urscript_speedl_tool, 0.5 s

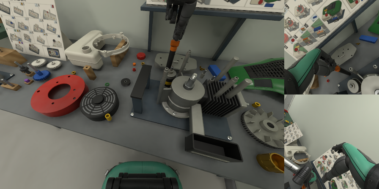R 115 -206 248, -21 87 45, -37 -49 79, 96, tips 15 -12 123, 21 106 124, 4 106 125, -13 107 122, -28 104 102. L 120 142 346, 2 100 3, -32 4 -95, 0, tips 15 -42 124, 24 -50 125, 6 -50 125, -10 -41 61, -21 -40 54. Base. Head 0 35. Camera 361, 0 81 59, 100 0 0

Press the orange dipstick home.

speedl(in_tool([-0.002, 0.000, 0.000, 0.00, 0.00, 0.00]), a=5) # right
rq_move(0) # right
set_thumb([0.000, 0.000, 0.000]) # right
set_index([0.000, 0.000, 0.000]) # right
set_middle([0.000, 0.000, 0.000]) # right
set_ring([0.000, 0.000, 0.000]) # right
set_little([0.000, 0.000, 0.000]) # right
speedl(in_tool([0.000, -0.001, 0.000, 0.00, 0.00, 0.00]), a=5) # left
rq_move(255) # left
set_thumb([0.008, -0.046, -0.024]) # left
set_index([-0.007, 0.024, -0.012]) # left
set_middle([-0.002, 0.023, -0.014]) # left
set_ring([-0.002, -0.003, -0.007]) # left
set_little([-0.001, -0.003, -0.003]) # left
set_base([0.001, 0.000, 0.000])
set_head([0.00, 0.00])
